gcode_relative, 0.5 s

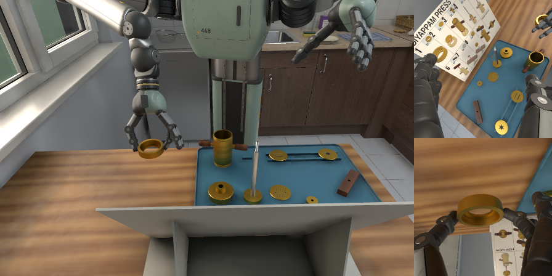R 544 -67 101, 44 19 -87, -36 93 3, 62, tips 0 -45 145, 23 78 145, 0 35 146, -23 78 145. L 438 328 339, 67 -34 -66, -63 -74 -26, 126, tips 0 76 145, 23 -74 147, 0 -74 147, -23 -74 147. Base. Camera 1038 292 505, -78 -31 -55, -35 94 -3

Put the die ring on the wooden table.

T1 G91 G1 X0.6 Y-1.0 Z-63.1 A2.1 B1.2 C-0.1 S47.2
T2 G91 G1 X0.3 Y-0.4 Z0.0
